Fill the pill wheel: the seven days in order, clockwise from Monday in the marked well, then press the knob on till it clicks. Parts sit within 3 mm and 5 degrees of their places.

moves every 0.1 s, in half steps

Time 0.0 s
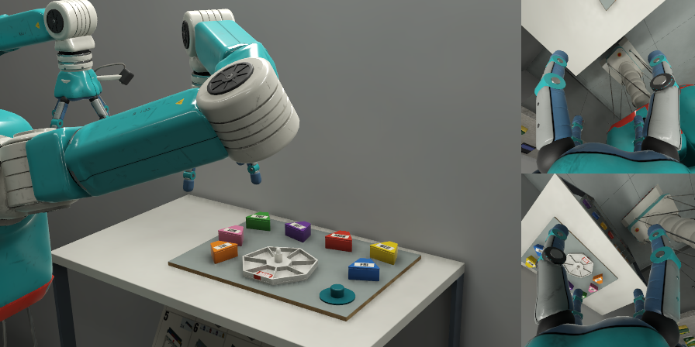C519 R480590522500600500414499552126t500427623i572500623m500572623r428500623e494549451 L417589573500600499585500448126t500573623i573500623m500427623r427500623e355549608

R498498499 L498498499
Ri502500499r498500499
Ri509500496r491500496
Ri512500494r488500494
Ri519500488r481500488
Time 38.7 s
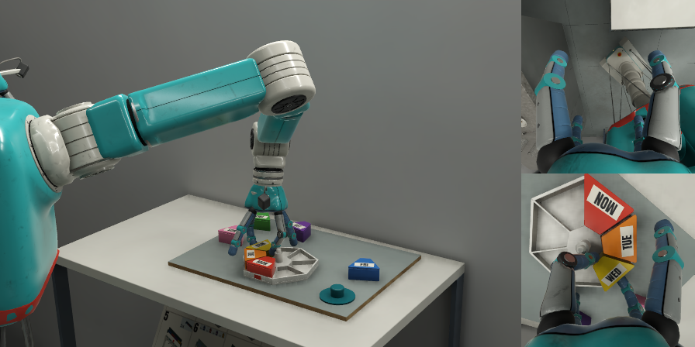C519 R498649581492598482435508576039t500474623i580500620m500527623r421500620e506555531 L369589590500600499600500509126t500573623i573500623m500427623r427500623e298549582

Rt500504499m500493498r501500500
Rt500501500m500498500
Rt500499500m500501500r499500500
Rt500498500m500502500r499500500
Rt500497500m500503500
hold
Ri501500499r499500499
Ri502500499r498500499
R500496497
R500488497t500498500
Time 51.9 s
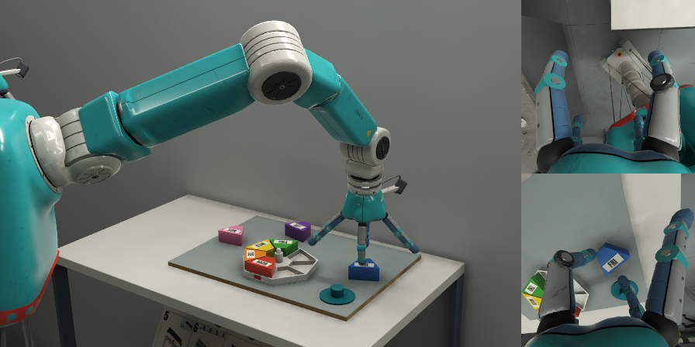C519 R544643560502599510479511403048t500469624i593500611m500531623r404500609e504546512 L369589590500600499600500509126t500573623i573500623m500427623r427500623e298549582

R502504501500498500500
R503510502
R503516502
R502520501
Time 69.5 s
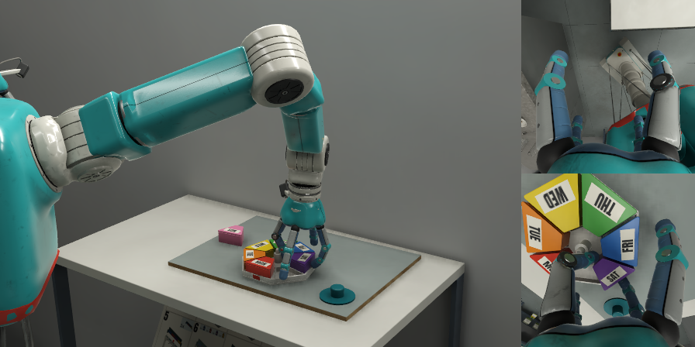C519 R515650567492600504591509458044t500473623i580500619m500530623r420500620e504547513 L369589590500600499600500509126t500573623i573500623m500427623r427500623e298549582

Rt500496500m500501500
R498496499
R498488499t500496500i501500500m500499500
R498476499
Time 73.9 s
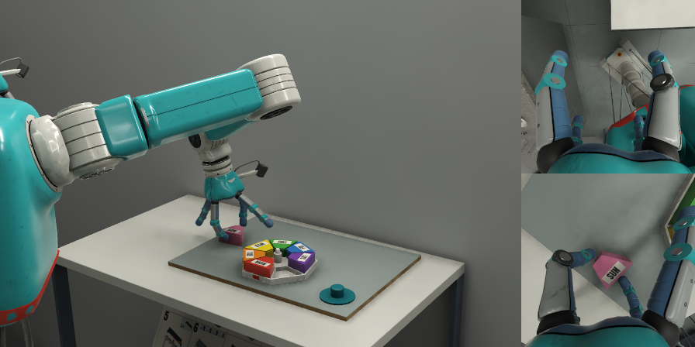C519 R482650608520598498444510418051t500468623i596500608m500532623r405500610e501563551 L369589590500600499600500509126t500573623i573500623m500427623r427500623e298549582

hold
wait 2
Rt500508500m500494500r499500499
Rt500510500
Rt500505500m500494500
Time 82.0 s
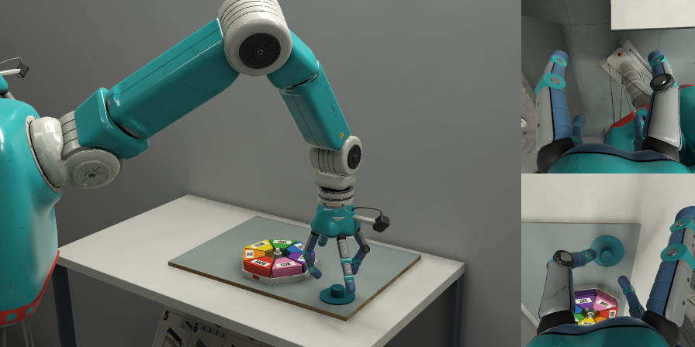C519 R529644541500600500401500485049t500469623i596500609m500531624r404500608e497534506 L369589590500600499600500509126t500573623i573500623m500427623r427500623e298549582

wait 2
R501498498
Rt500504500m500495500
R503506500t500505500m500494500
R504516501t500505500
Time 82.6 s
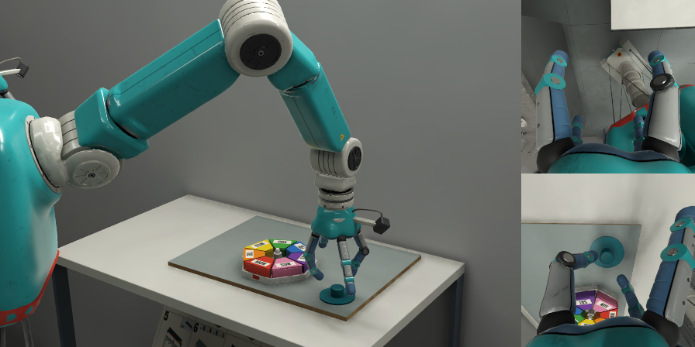C519 R529645541500600500401500485041t500473623i596500609m500527624r404500608e497535507 L369589590500600499600500509126t500573623i573500623m500427623r427500623e298549582

R506524502t500504499i499500500m500493498r500500501
R504528501t500501500i501500499m500498499
R500526500i501500499
R501520498
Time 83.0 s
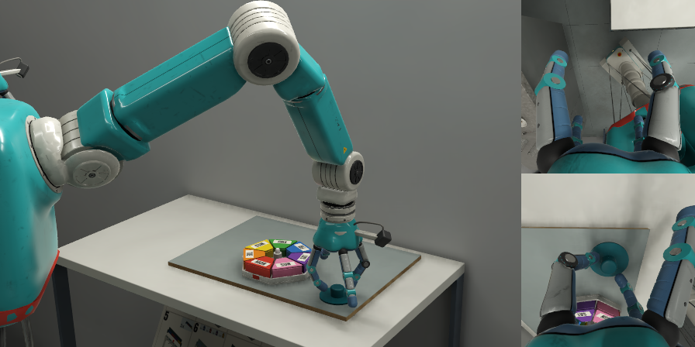C519 R530651541500600500401500484036t500475623i596500608m500524623r404500609e500538509 L369589590500600499600500509126t500573623i573500623m500427623r427500623e298549582

R501514498
R500508500
Rr499500499
hold
hold
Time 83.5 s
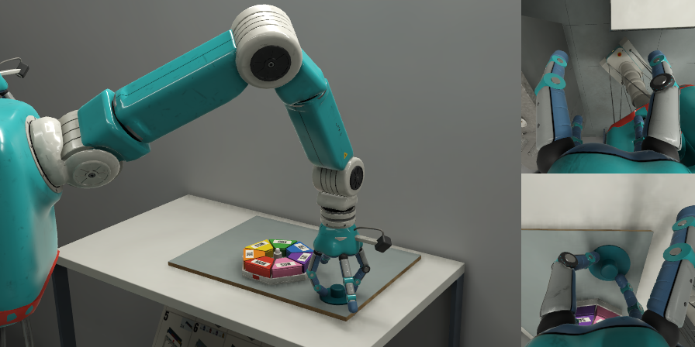C519 R530653541500600500401500485036t500475623i596500608m500524623r404500608e501540510 L369589590500600499600500509126t500573623i573500623m500427623r427500623e298549582

Rt500508500m500493501
Rt500504500m500498500
Rt500506498i498500502m500492497r503500502
Rt500505500i500500501m500494500r501500500
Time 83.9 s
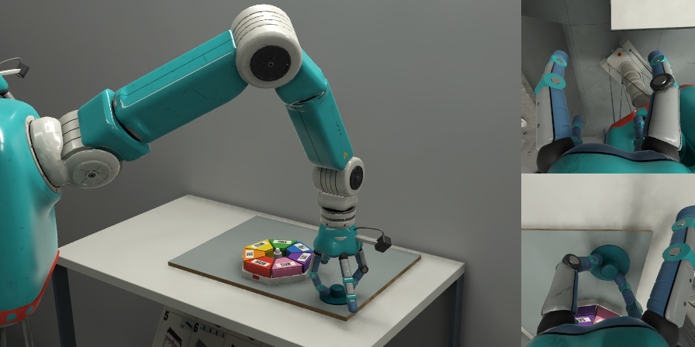C519 R530653541500600500401500485025t500481622i596500609m500519622r405500609e500540510 L369589590500600499600500509126t500573623i573500623m500427623r427500623e298549582

Rm500497501
Rt500501501m500501501r498500499
Rt500501499m500497498
Rt500504497i499500501m500491495r501500502
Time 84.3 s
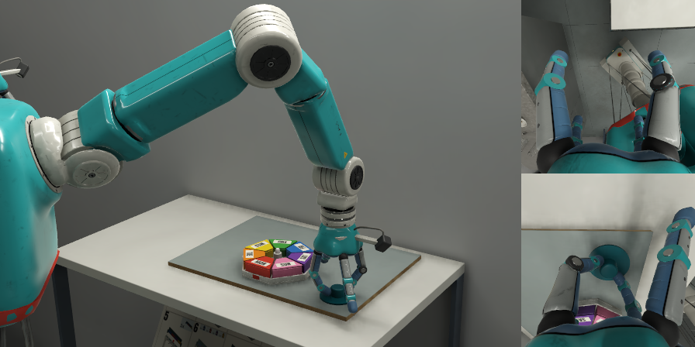C519 R530653541500600500401500485022t500483623i595500610m500518623r403500608e500540510 L369589590500600499600500509126t500573623i573500623m500427623r427500623e298549582

Rt500507496i496500503m500488494r505500504
Rt500507496i494500505r505500505
Rt500508496i494500505m500489495r505500504
R501496498i495500504r505500504
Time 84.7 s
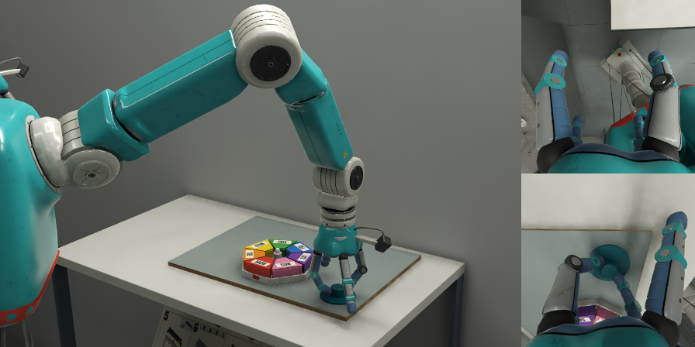C519 R530653541500600500401500485019t500484622i589500615m500516622r409500613e500540510 L369589590500600499600500509126t500573623i573500623m500427623r427500623e298549582

R501486498i495500503r505500504
R498474499r506500504
R498458499i498500501r506500504
R500440500i495500503r505500503
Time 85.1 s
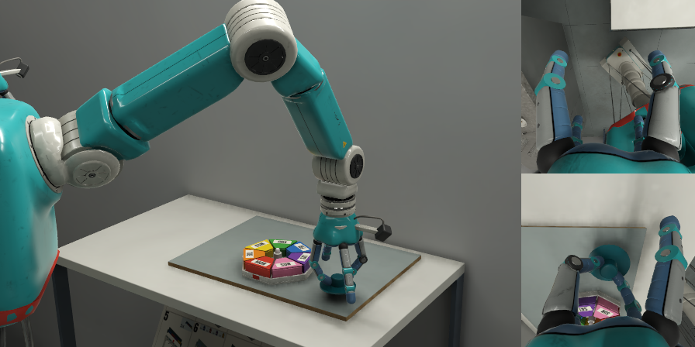C519 R530646541500600500401500485019t500484622i585500617m500516622r415500617e499537508 L369589590500600499600500509126t500573623i573500623m500427623r427500623e298549582

R494438505i494500503r505500503
R484448518
R471466536r504500502
R455484554i496500502
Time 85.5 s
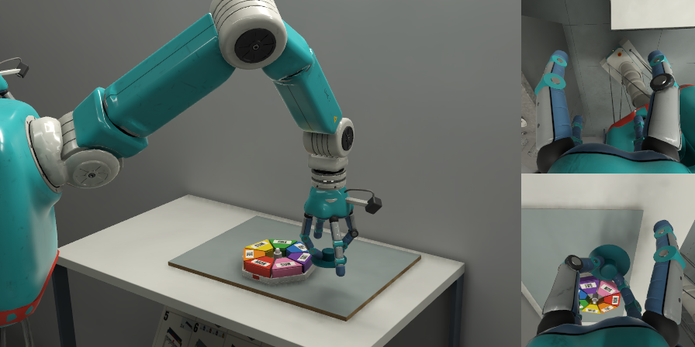C519 R525637547500600500401500485019t500484622i579500620m500516622r420500620e495532505 L369589590500600499600500509126t500573623i573500623m500427623r427500623e298549582

R443496570
R435498581r502500501
R433498580
R438498574
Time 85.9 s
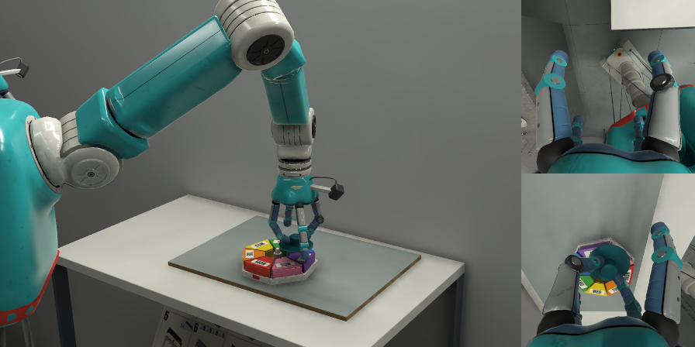C519 R513637562500600500401500485019t500484622i576500622m500516622r422500621e496533511 L369589590500600499600500509126t500573623i573500623m500427623r427500623e298549582

R450500560
R464504543
R479508525
R491508508
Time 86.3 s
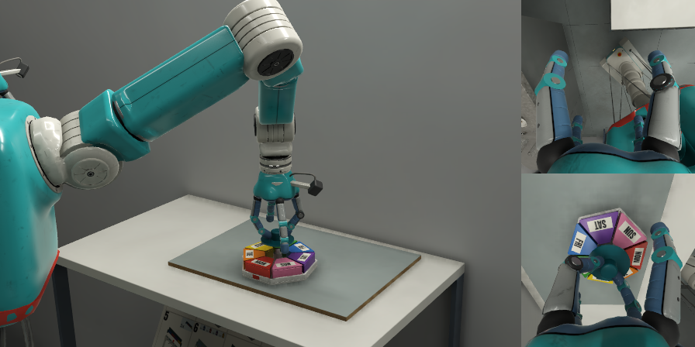C519 R504638572500600500401500485019t500484622i575500622m500516622r422500621e500538516 L369589590500600499600500509126t500573623i573500623m500427623r427500623e298549582

R499506502
hold
hold
hold
R501500498
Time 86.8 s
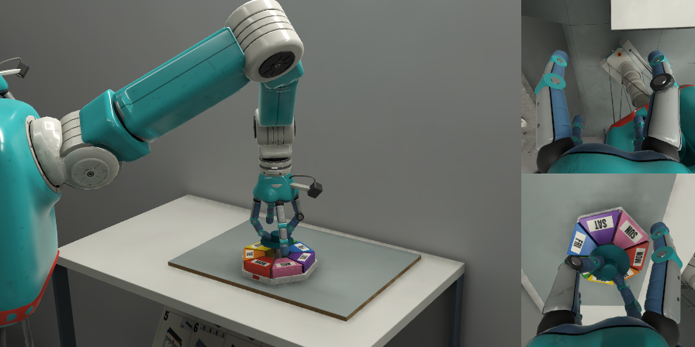C519 R504639572500600500401500485019t500484622i575500622m500516622r422500621e500539516 L369589590500600499600500509126t500573623i573500623m500427623r427500623e298549582

R500504500500500497500
R500508500
R500508500
R501508498
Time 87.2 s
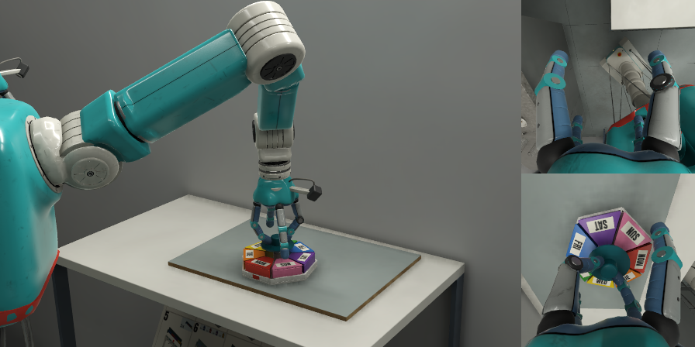C519 R504641572501600500401501485019t500484622i575500622m500516622r422500621e501540517 L369589590500600499600500509126t500573623i573500623m500427623r427500623e298549582

R501508498
R500508500
R500510500
R500508497
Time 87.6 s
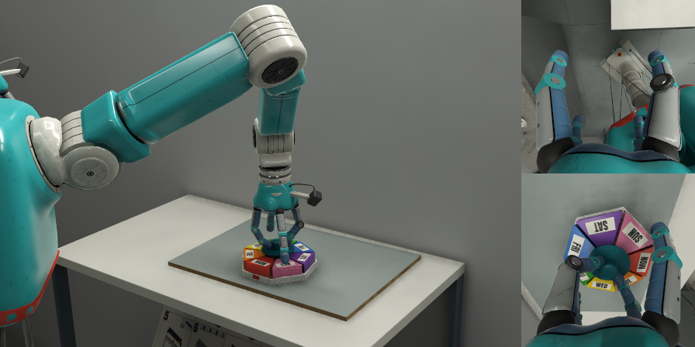C519 R504644573501600500401501485019t500484622i575500622m500516622r422500621e501541518 L369589590500600499600500509126t500573623i573500623m500427623r427500623e298549582

R500506497
hold
R500500500
hold
hold
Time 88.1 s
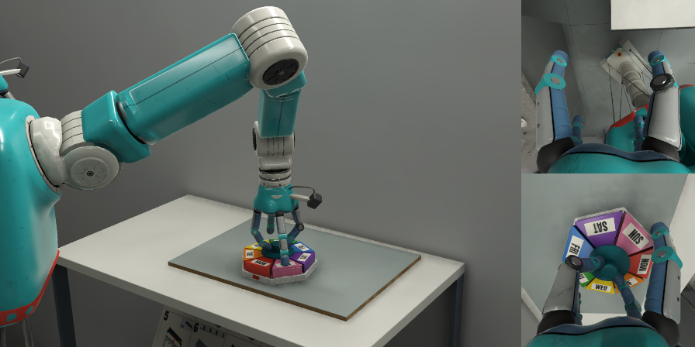C519 R504645572501600500401501485019t500484622i575500622m500516622r422500621e502542519 L369589590500600499600500509126t500573623i573500623m500427623r427500623e298549582

R501502498
R501506498
R501512498
R500516497
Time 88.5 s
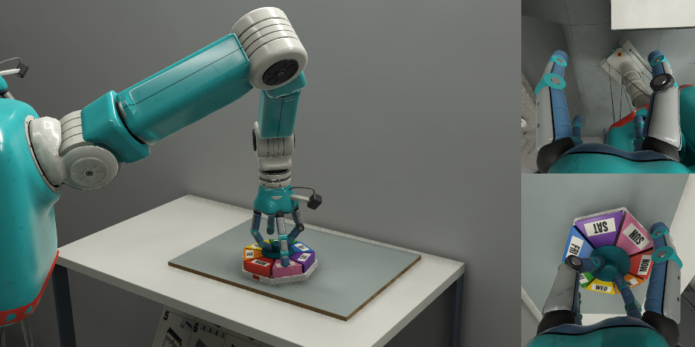C519 R505645573501600500401501485019t500484622i575500622m500516621r422500621e502542519 L369588589500600499600500509126t500573623i573500623m500427623r427500623e298549582

R500520497
R501524498
R501526498
hold
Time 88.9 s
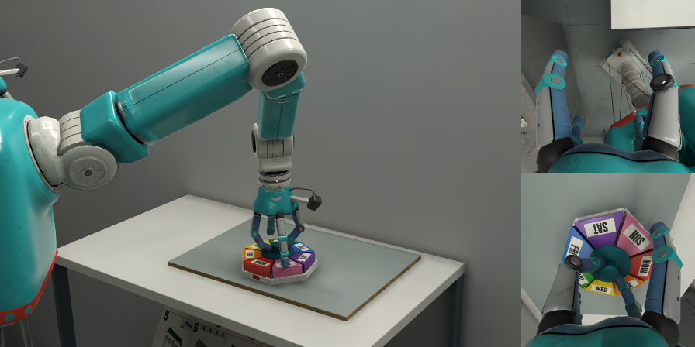C519 R505646573502600501401502485019t500484621i575500622m500517620r422500621e502543519 L368588589500600499600500509126t500573623i573500623m500427623r427500623e298549582

R501526498
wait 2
R500518497
R500512497
R500504497
R500498497
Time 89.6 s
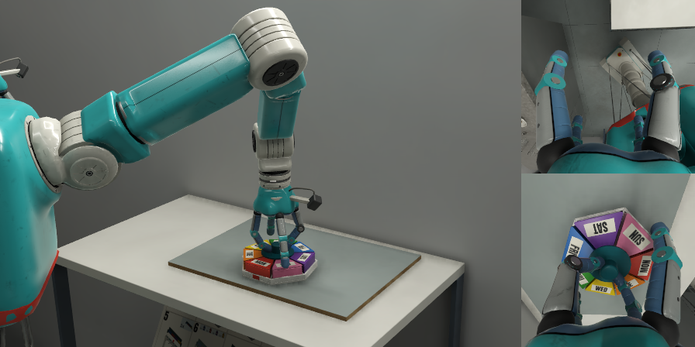C519 R504645572501600500401501485019t500484621i575500622m500516621r422500621e502542519 L369589590500600499600500509126t500573623i573500623m500427623r427500623e298549582

R501496498
R501494498
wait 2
R500498500t500506498m500491497r501500500
R500500500t500502499m500497499
Rt500499500m500501500r499500500
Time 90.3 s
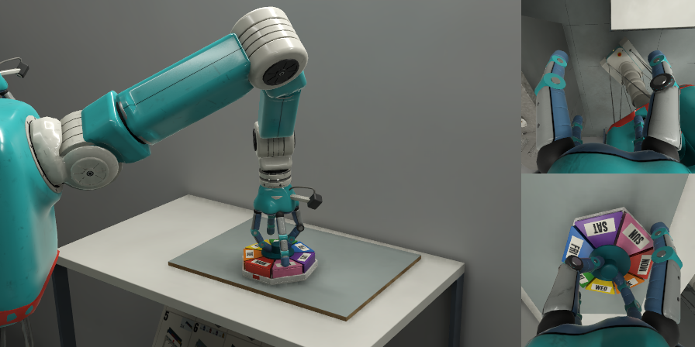C519 R505645572501600500401501485021t500483622i575500622m500517622r423500621e502542519 L369588590500600499600500509126t500573623i573500623m500427623r427500623e298549582

Rt500498500m500502500r499500500
R500494497t500497500m500503500
R500486497t500496500m500504500
R498472499t500493500i510500495m500507500r491500495
R498460499t500494501i514500492m500506501r487500491
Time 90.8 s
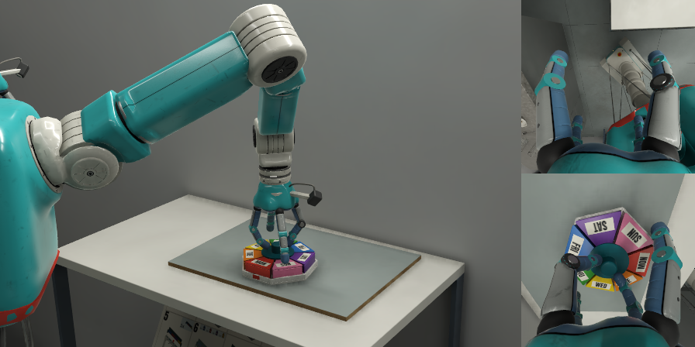C519 R504642572501600500401501485030t500478622i577500621m500522622r420500620e501540518 L369589590500600499600500509126t500573623i573500623m500427623r427500623e298549582

R495444494t500495501i515500491r488500492
R487432490i512500491
R476426482m500502500r495500496
R466426472i505500496m500501500
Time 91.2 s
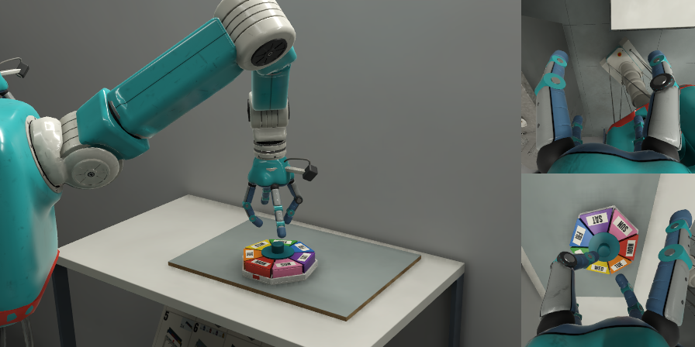C519 R502629570501600500401501485039t500474623i593500611m500526623r410500614e496532511 L369589590500600499600500509126t500573623i573500623m500427623r427500623e298549582

R455434467i503500497
R452446464r497500497
R461462469r497500497
R472476477i503500497r496500497e485494469
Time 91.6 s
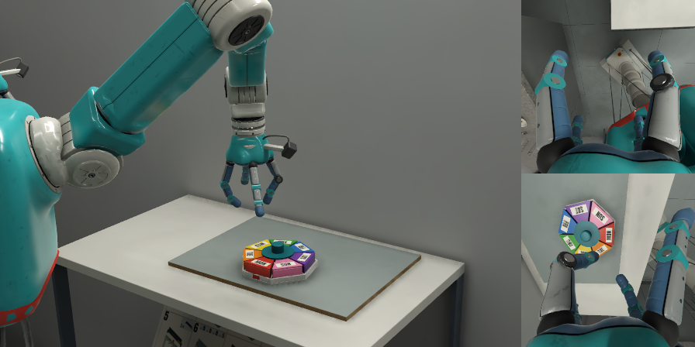C519 R493618564502600500401502485039t500474623i594500611m500526623r410500614e488524502 L369589590500600499600500509126t500573623i573500623m500427623r427500623e298549582

R486488489i503500497e499504482
hold
Ri503500497r497500497
Rr497500497
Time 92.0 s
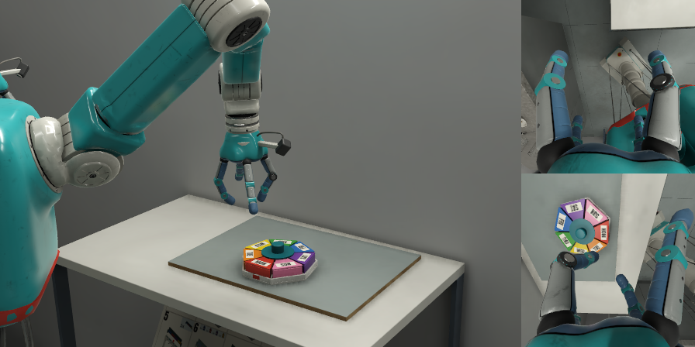C519 R491616562501600500401501485039t500474623i593500611m500526623r407500611e487525499 L369589590500600499600500509126t500573623i573500623m500427623r427500623e298549582

R500498497r497500497
Rr498500498
hold
R500498500
Rr498500498
Rr498500498
hold
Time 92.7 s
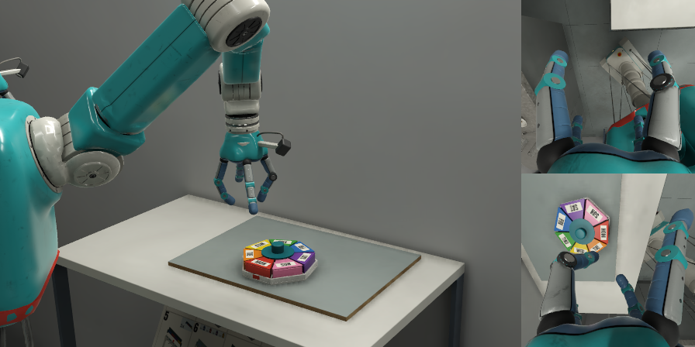C519 R490616562501600500401501485039t500474623i593500611m500526623r410500614e487525499 L369589590500600499600500509126t500573623i573500623m500427623r427500623e298549582

hold
hold
Rr496500497
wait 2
Rr497500497
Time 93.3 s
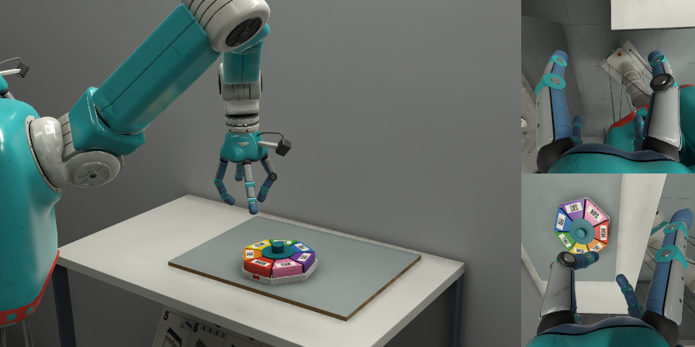C519 R490616562501600500401501485039t500474623i593500611m500526623r407500611e487525499 L369589590500600499600500509126t500573623i573500623m500427623r427500623e298549582

Rr497500497
Rr497500497
done
